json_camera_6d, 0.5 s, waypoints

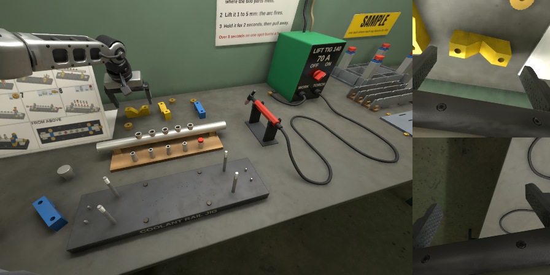R 400 37 233, 7 69 72, -66 -51 55, 110. L -276 -134 642, -7 51 86, -98 14 -16, 110. Base. Head 14 42. Camera 402, 0 -74 -68
{"right": {"position": [0.400, 0.037, 0.233], "rotation": [-0.746, 0.516, -0.421, -0.662, -0.507, 0.552], "gripper": 0.110}, "left": {"position": [-0.276, -0.134, 0.642], "rotation": [0.207, 0.847, -0.490, -0.976, 0.145, -0.161], "gripper": 0.110}, "base": [0.000, 0.000, 0.000], "head": [0.250, 0.742]}

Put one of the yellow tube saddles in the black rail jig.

{"right": {"position": [0.400, 0.037, 0.233], "rotation": [-0.746, 0.516, -0.421, -0.662, -0.506, 0.552], "gripper": 0.110}, "left": {"position": [-0.276, -0.105, 0.682], "rotation": [0.215, 0.847, -0.487, -0.974, 0.151, -0.168], "gripper": 0.110}, "base": [0.000, 0.000, 0.000], "head": [0.249, 0.741]}
